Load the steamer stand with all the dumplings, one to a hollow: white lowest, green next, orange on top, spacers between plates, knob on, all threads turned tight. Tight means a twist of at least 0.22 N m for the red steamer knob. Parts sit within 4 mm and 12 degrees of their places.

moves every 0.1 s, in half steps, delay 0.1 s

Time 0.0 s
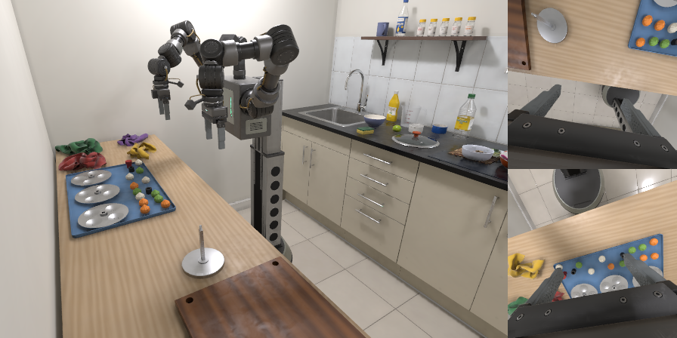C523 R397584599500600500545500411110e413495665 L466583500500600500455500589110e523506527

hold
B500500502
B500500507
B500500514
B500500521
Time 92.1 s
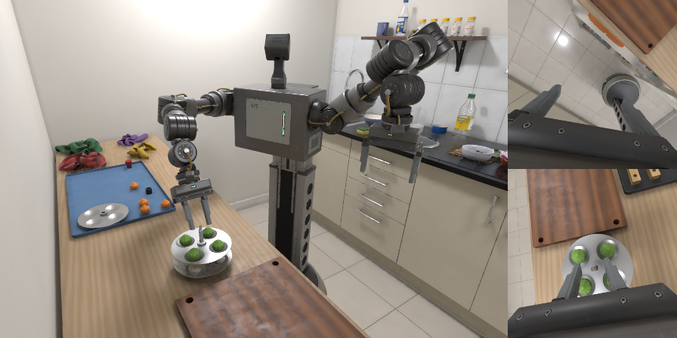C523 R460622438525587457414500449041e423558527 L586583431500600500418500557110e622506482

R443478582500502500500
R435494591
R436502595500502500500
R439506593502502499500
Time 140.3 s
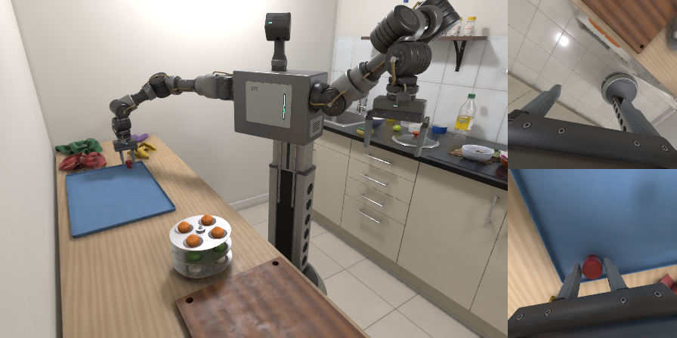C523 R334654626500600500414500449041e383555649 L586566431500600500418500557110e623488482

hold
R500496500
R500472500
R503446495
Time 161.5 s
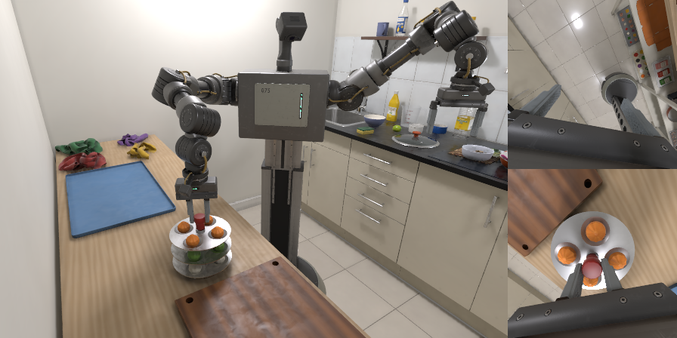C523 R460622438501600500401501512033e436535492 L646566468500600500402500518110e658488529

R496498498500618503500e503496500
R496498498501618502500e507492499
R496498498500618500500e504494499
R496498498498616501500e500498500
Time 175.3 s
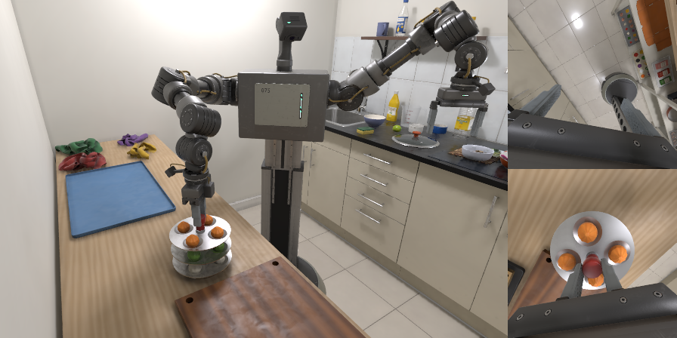C523 R460622438500600499537501593032e436535492 L646566467500600500402500518110e658488529

R496498501501588502500
R496498501501544502500
hold
R497498503500502500500
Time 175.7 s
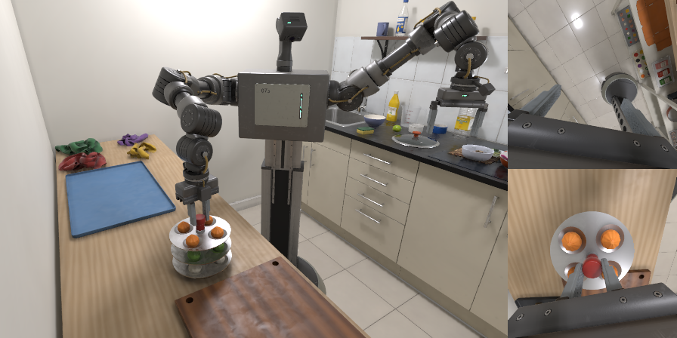C523 R460622437500600500576500564032e436535492 L646566467500600500402500518110e658488529

hold
hold
R497502503500516500500
R497504503502530499500
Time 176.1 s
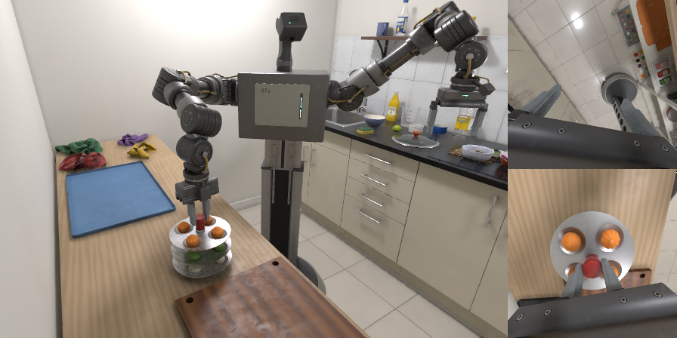C523 R460622437500600500577500564032e436535492 L646566467500600500402500518110e658488529

R497506503502538499500e502502499
R497506503503540500500e506492501
R497506503503540500500
R497506503503540500500
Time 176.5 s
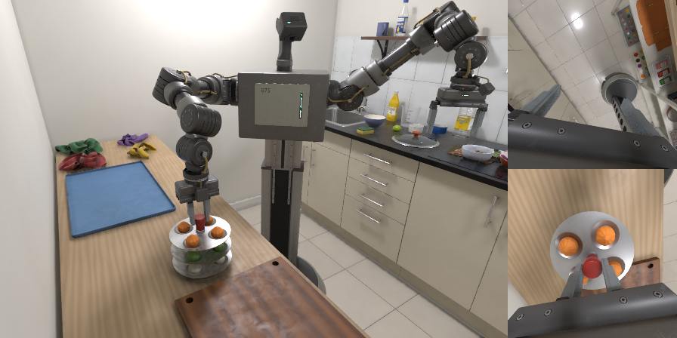C523 R460622437500600499590500543032e437535492 L646566468500600500402500518110e658488529

R497506503500540500500
R497506503500538500500e497504500
R497506503500526500500
hold
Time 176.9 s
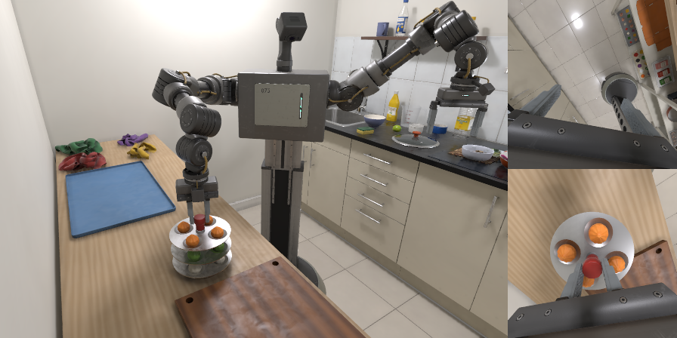C523 R460622438500600500598500518033e436536492 L646566468500600500402500518110e658488529

hold
hold
R497506500501502502524
hold
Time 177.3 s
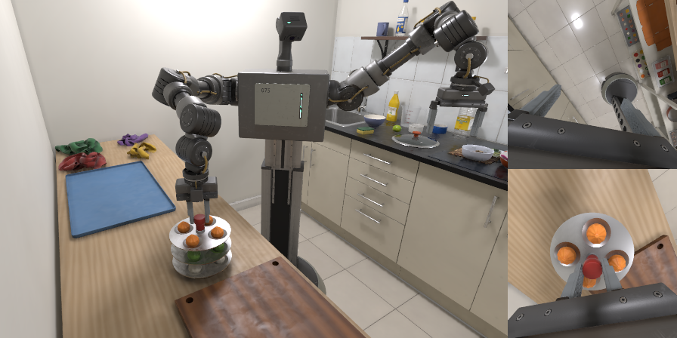C523 R460622438500600500599500514032e436536492 L646566468500600500402500518110e658488529

hold
R500504500500500500500
R500500500
hold
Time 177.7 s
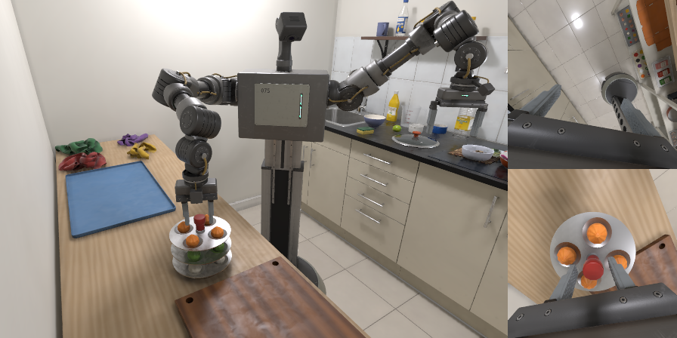C523 R460623438500600500599500513056e436536492 L645566467500600500402500518110e658488529

R498494501
R500472500e501478504
R498452507500500500509e499452511
R492458546e459450526
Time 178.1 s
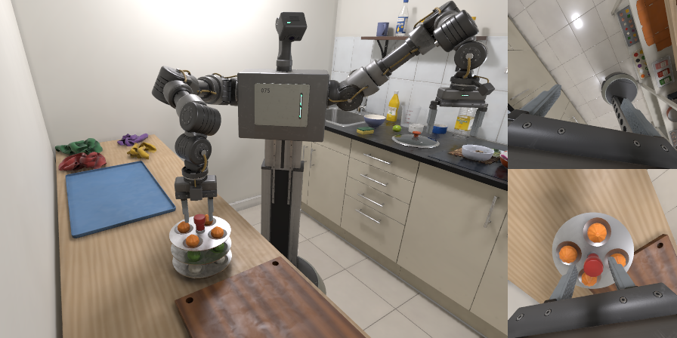C523 R460619438500600500599500513056e436534492 L645566467500600500402500518110e658488529

R482476588500500500519e418464542
R475492610e402480551
R471498615502500499510
R474500616502500499500
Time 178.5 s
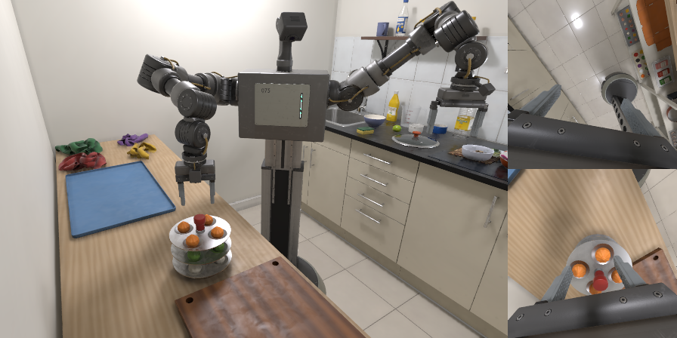C523 R456615458500600500599500513084e419526502 L645566468500600500402500518110e658488529

R477500610502500499506
R482500593
R483500574e463486536
R491500542e484482521
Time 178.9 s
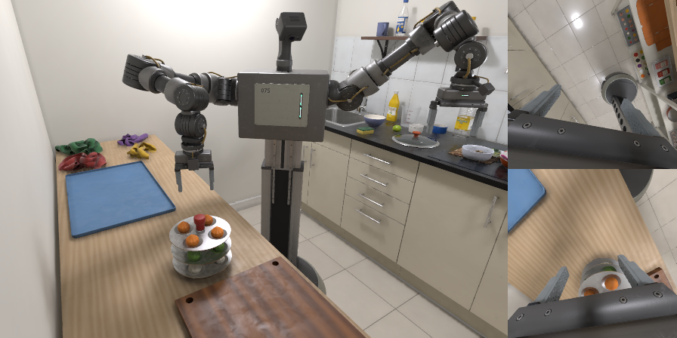C523 R452615476500600500599500513090e407526510 L645566468500600500402500518110e658488529

hold
R501502502
hold
hold
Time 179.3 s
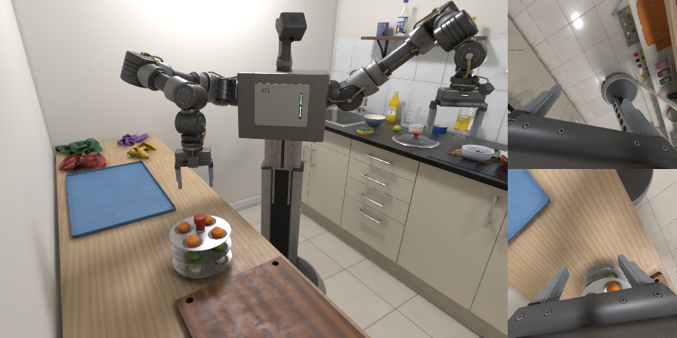C523 R451615479500600500599500513090e405524513 L645566467500600500402500518110e658488529

hold
hold
hold
hold
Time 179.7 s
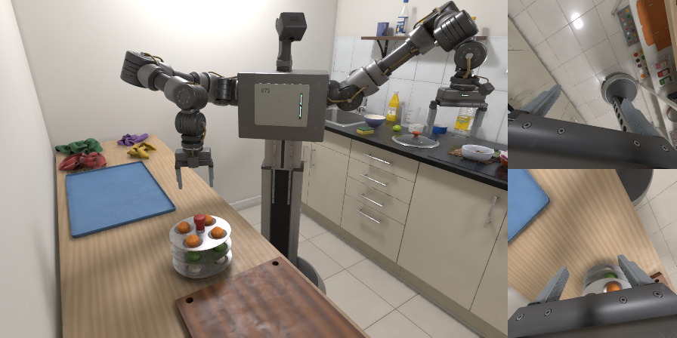C523 R451615479500600500599500513090e405524513 L645566468500600500402500518110e658488529

hold
hold
hold
hold
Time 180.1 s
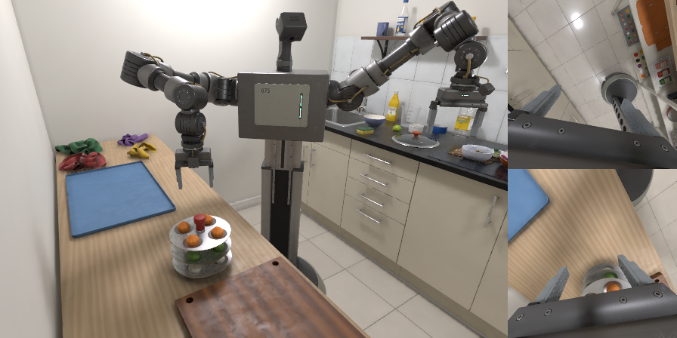C523 R451615479500600500599500513090e405524513 L645566467500600500402500518110e658488529

hold
hold
hold
hold
